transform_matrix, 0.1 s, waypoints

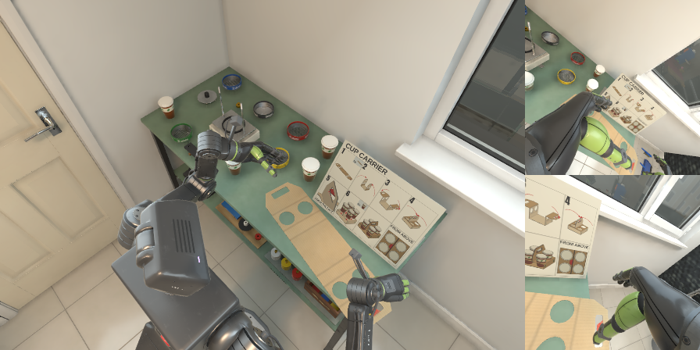R 493 -336 162, 20 10 -98, 83 -55 11, 96, tips 15 -12 123, 21 106 124, 4 106 125, -13 107 122, -28 104 102. L 463 95 419, 28 -87 -40, -78 -45 43, 96, tips 15 12 123, 21 -106 124, 4 -106 125, -13 -107 122, -28 -104 102. Base. Camera -13 -353 1266, 40 43 -81, 71 -70 -3
right matrix: 0.528 0.826 0.196 0.493 0.828 -0.552 0.098 -0.336 0.189 0.111 -0.976 0.162; gripper: 0.096; thumb: 0.015 -0.012 0.123; index: 0.021 0.106 0.124; middle: 0.004 0.106 0.125; ring: -0.013 0.107 0.122; little: -0.028 0.104 0.102
left matrix: 0.553 -0.784 0.283 0.463 -0.193 -0.451 -0.872 0.095 0.811 0.427 -0.400 0.419; gripper: 0.096; thumb: 0.015 0.012 0.123; index: 0.021 -0.106 0.124; middle: 0.004 -0.106 0.125; ring: -0.013 -0.107 0.122; little: -0.028 -0.104 0.102
base: 0.000 0.000 0.000

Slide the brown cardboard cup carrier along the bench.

right matrix: 0.464 0.875 0.136 0.493 0.877 -0.476 0.074 -0.312 0.129 0.085 -0.988 0.135
left matrix: 0.552 -0.785 0.283 0.462 -0.192 -0.450 -0.872 0.094 0.812 0.427 -0.399 0.420
